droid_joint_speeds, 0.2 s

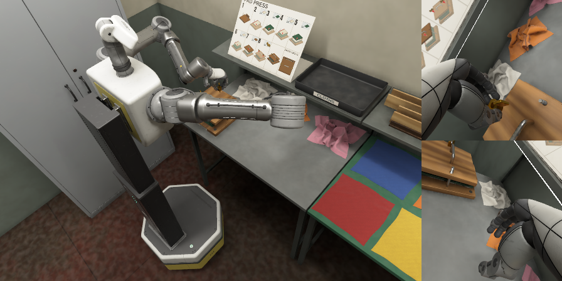R joints 75 84 -110 120 78 -13 -1, 540 -337 978, 0 0 -100, 59 81 0, 54, tips 13 15 134, 25 86 136, 6 86 135, -11 87 131. L joints 77 36 -97 130 30 -91 94, 520 15 1024, 9 24 -97, -94 34 0, 16, tips 16 -35 134, 26 -66 135, 7 -67 136, -11 -46 60. Torso joints 851. Base. Camera -288 -924 2050, 38 53 -76, 70 -70 -14

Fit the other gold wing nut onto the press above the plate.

[-0.01, 0.00, 0.01, 0.00, -0.03, -0.01, 0.03, 0.48, 0.000, 0.000, 0.000, 0.000, 0.000, 0.000, 0.000, 0.000, 0.000, 0.000, 0.000, 0.000, -0.13, -0.52, -0.02, -0.37, 0.08, -0.33, 0.43, 0.99, 0.000, 0.000, 0.000, 0.000, 0.000, 0.000, 0.000, 0.000, 0.000, 0.000, 0.000, 0.000, 0.001, 0.000, 0.000, 0.00]
